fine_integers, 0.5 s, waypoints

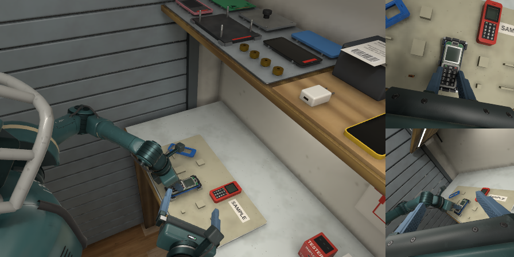R 401 2 278, 46 87 -19, 78 -49 -39, 110. L 446 239 52, 41 3 -91, 8 -100 0, 31. Base. Camera 252 -339 832, 30 70 -65, 93 -37 2
40080,197,27797,-18109,-6366,-11628,11000,44616,23894,5159,-30519,-1171,-6588,3132,0,0,0

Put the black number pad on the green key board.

40083,195,27797,-18110,-6366,-11629,11000,44628,23895,4966,-30519,-1169,-6581,2848,-8,8,0
